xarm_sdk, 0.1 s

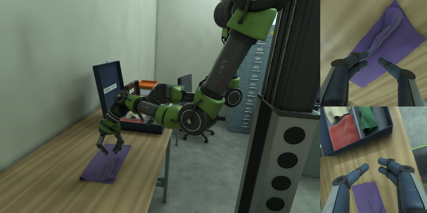R 451 -200 947, 16 -41 -90, -95 20 -26, 20, tips 0 -19 145, 12 18 146, -12 18 147. L 548 44 886, 1 0 -100, 75 66 0, 22, tips 0 19 144, 12 -20 146, -12 -20 146. Base. Camera 219 775 1356, 15 -94 -31, -98 -17 5
right.set_servo_cartesian([451.3, -200.0, 946.8, -163.8, -21.1, -107.8])
right.set_gripper_position(137)
right.move_thumb(0.0, -19.4, 145.3)
right.move_index(11.5, 18.2, 146.4)
right.move_middle(-11.5, 17.8, 146.9)
left.set_servo_cartesian([548.2, 43.9, 886.2, 179.7, 0.2, 131.7])
left.set_gripper_position(146)
left.move_thumb(0.0, 18.6, 144.2)
left.move_index(11.5, -20.1, 145.6)
left.move_middle(-11.5, -20.2, 145.7)
base.move(0.0, 0.0, 0.0)

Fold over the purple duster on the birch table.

right.set_servo_cartesian([451.4, -200.0, 946.7, -163.8, -21.1, -107.8])
right.set_gripper_position(139)
right.move_thumb(0.0, -19.4, 145.4)
right.move_index(11.5, 18.4, 146.5)
right.move_middle(-11.5, 17.7, 147.0)
left.set_servo_cartesian([545.4, 45.0, 882.5, 179.8, 0.9, 122.7])
left.set_gripper_position(198)
left.move_thumb(0.0, 23.8, 145.8)
left.move_index(11.5, -23.3, 147.0)
left.move_middle(-11.5, -22.6, 147.1)
base.move(0.0, -0.2, 0.0)
